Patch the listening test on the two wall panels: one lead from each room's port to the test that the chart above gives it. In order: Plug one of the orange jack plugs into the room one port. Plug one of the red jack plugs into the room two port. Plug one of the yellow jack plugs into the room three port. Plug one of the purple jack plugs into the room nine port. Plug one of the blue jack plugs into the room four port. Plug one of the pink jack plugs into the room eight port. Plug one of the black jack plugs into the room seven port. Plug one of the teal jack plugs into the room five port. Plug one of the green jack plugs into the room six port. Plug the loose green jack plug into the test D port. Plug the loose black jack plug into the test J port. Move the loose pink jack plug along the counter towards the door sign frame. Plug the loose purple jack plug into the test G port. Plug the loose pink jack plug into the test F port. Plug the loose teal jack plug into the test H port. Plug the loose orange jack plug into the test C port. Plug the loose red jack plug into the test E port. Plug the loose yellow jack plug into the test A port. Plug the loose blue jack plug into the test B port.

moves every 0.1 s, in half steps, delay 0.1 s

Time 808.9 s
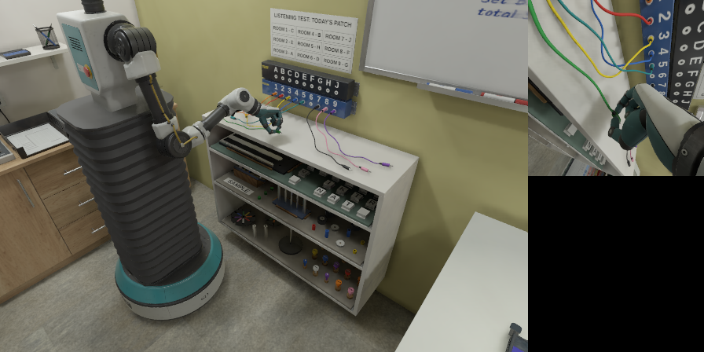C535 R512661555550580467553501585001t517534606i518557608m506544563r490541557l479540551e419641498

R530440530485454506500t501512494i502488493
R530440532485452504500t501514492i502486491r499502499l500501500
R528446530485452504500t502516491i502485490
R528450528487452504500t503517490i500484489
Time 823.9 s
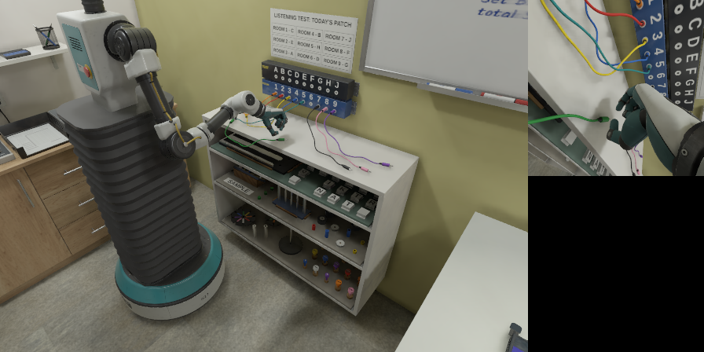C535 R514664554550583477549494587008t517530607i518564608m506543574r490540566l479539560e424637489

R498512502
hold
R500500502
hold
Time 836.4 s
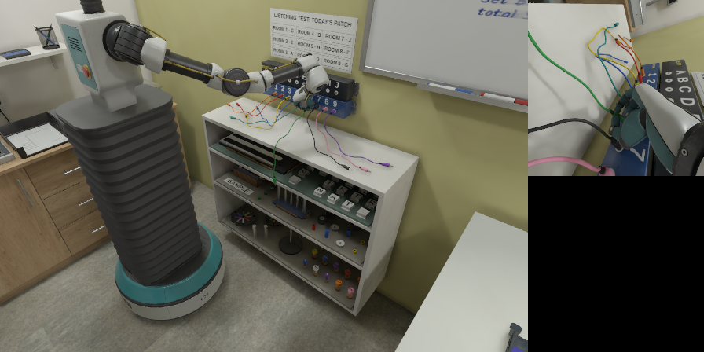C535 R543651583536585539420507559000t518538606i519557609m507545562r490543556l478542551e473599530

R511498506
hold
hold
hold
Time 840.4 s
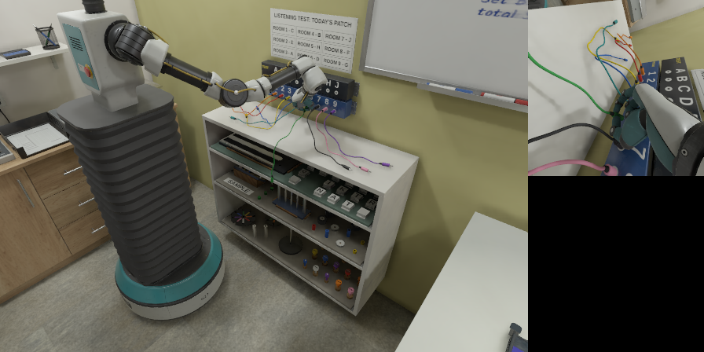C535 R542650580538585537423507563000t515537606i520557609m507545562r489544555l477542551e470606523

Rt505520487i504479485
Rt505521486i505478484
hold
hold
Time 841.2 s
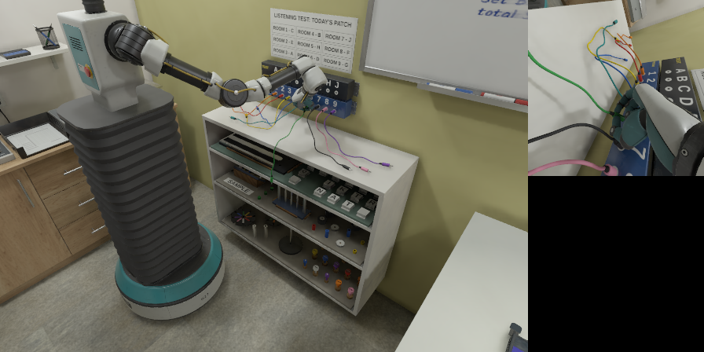C535 R542650580538585537423507563000t516537606i519557609m507545562r489543556l478542551e470606523

hold
hold
hold
hold
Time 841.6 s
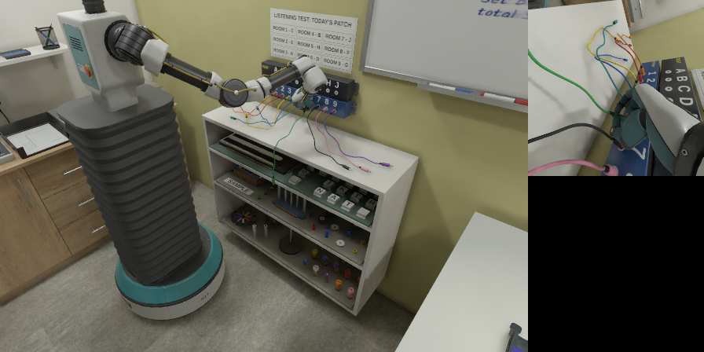C535 R542650580538585537423507563000t516537606i519557609m507545562r489543556l478542551e470606523

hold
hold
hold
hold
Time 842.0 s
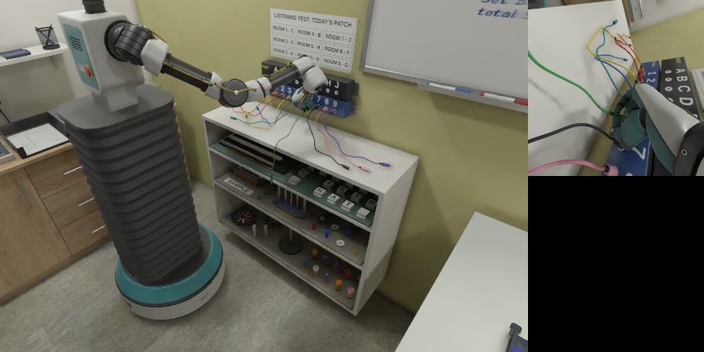C535 R542650580538585537423507563000t515537606i519557609m507545562r489543556l478542551e470606523

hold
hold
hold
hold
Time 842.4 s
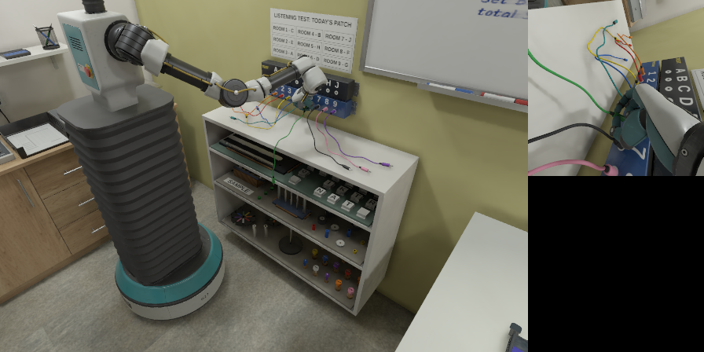C535 R542650580538585537423507563000t516537606i519557609m507545562r489543556l478542551e470606523

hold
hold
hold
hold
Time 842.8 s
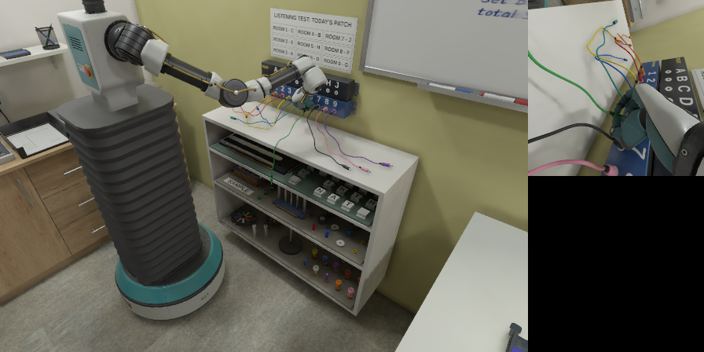C535 R542650580538585537423507563000t515537606i519557609m507545562r489543556l478542551e470606523

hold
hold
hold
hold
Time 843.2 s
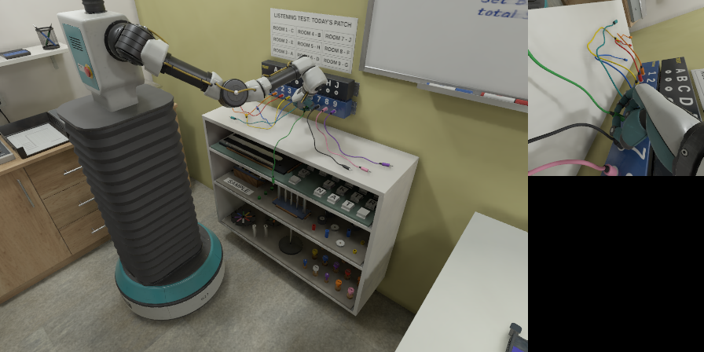C535 R542650580538585537423507563000t515537606i519557609m507545562r489543556l478542551e470606523

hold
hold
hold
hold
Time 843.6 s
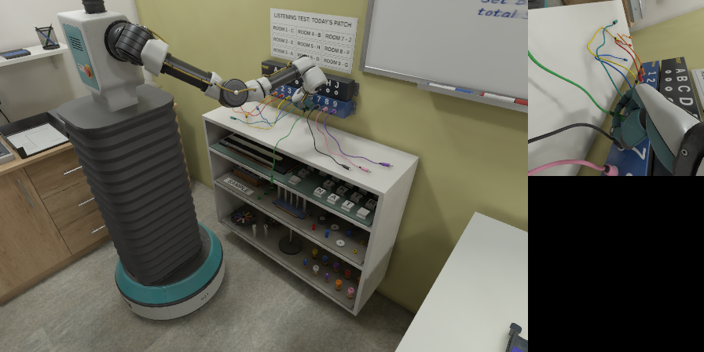C535 R542650580538585537423507563000t515537606i519557609m507545562r489543556l478542551e470606523

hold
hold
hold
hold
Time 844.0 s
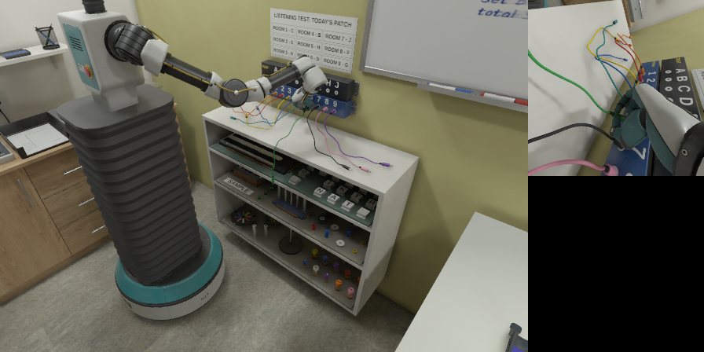C535 R542650580538585537423507563000t515537606i519557609m507545562r489543556l478542551e470606523

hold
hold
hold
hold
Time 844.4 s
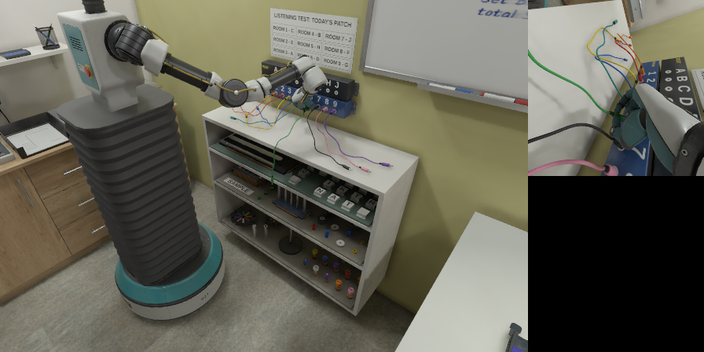C535 R542650580538585537423507563000t515537606i519557609m507545562r489543556l478542551e470606523

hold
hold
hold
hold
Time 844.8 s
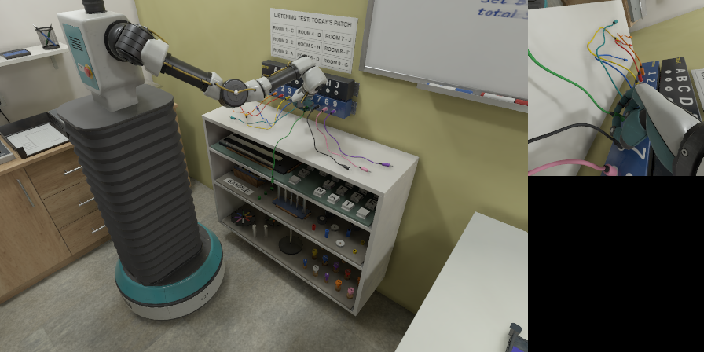C535 R542650580538585537423507563000t515537606i519557609m507545562r489543556l478542551e470606523

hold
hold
R490482486500502502500
R481466475500508502500
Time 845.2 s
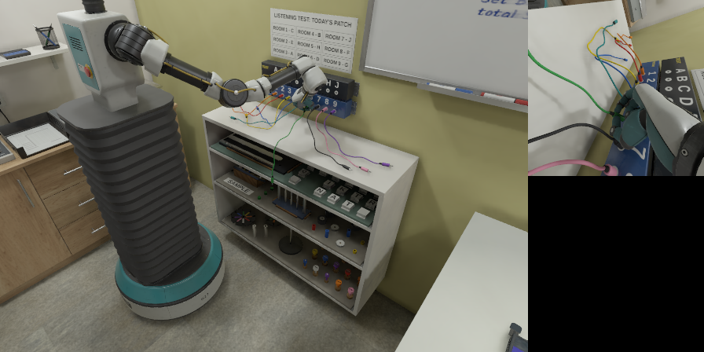C535 R542650580538585537423507564000t515537606i519557609m507545562r489543556l478542551e470606523

R474462470499518506500t503517490i504481487r500501500
R470464470498528512500t503513493i503485490m500500499
R466474467498536516500t503511494i503487492
R461486464496542516500t502510495i502488493
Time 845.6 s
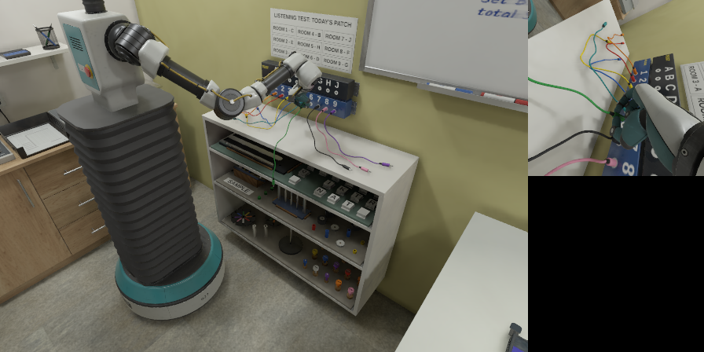C535 R537643573539587529434504575000t515537606i518557609m507545562r490544556l478542551e468610510

R457502462496544518500m500500501
R455514461496544518500t503512494i503487492
R457526464496544516500t503514492i502485490
R458538466496546514500t503516491i503483489
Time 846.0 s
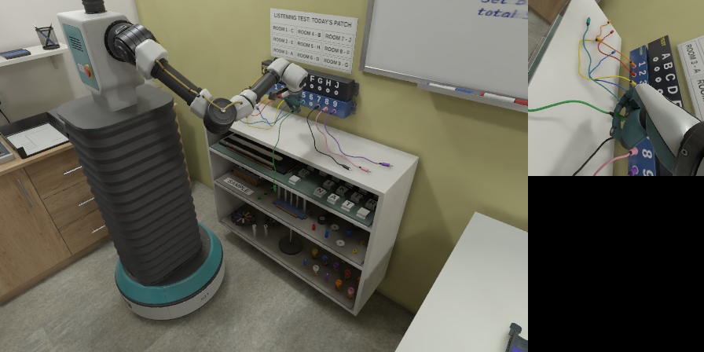C535 R528645564535593514462501592000t515536606i518556609m507545562r490544556l478542551e463612491

R460548470500546514500t504518490i504481487
R464554471504544515500t504517490i503482487
R466556471506542513500t504515492i503484489
R468554471507540511500t503513493i502486491
